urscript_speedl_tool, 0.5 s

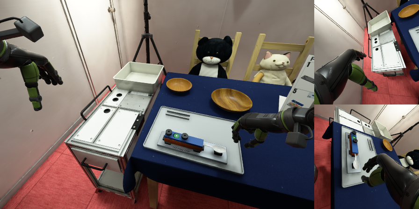R 286 401 294, -1 100 0, -62 0 79, 16, tips 15 31 124, 24 62 126, 6 62 126, -10 40 66, -22 39 59. L -293 220 322, 0 100 0, 12 0 -99, 96, tips 15 12 123, 21 -106 124, 4 -106 125, -13 -107 122, -28 -104 102. Base. Camera 516, 0 63 77, 100 0 0

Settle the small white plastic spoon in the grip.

halt
